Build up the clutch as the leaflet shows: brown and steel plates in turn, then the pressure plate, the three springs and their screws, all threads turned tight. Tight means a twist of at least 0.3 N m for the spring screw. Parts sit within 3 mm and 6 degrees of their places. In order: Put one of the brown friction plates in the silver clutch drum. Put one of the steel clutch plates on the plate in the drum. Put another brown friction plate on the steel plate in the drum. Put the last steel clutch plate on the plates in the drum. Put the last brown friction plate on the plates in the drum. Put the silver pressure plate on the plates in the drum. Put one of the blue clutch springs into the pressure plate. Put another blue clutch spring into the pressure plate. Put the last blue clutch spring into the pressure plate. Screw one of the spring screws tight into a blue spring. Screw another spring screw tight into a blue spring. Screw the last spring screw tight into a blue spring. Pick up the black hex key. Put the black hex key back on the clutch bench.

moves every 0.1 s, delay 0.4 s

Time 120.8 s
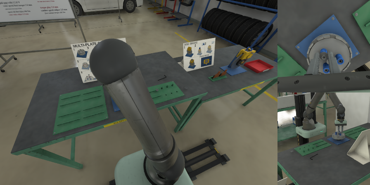C549 R471640377500600499594500467020e488537300

R500500500500553500500e480510493
R501500500500553500500
R500501500500549500500
R500501500500530500500
R500501500500510499500
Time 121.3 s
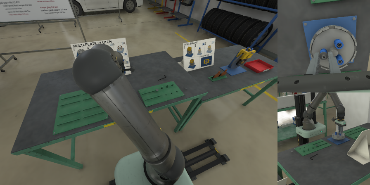C549 R471640377500600500523500403020e479541296

hold
R500501500500500500500
R500501500500504500500
R500501500500523500500
R500501500500543500500
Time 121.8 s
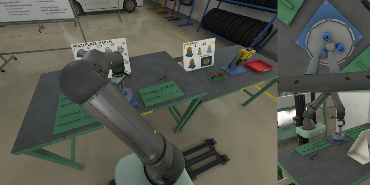C549 R471640377500600500457500410020e472545294

R500501500500552500500e478517494
R500500500500550500500
R500500500501531499500
hold
R500501500500502500500
